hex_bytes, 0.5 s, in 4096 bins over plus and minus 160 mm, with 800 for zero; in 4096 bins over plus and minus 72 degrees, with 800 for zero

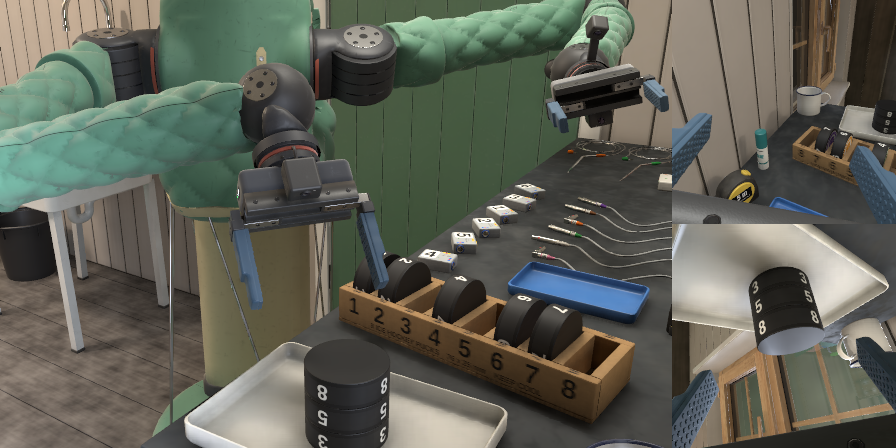R -17 272 587, 24 68 -69, 95 -3 30, 110. L 352 166 875, -12 11 -99, -96 25 15, 110. Camera 397, 0 34 94, 100 0 0

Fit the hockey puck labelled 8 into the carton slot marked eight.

80882B8FA8138077DC0008038007F9801800800000
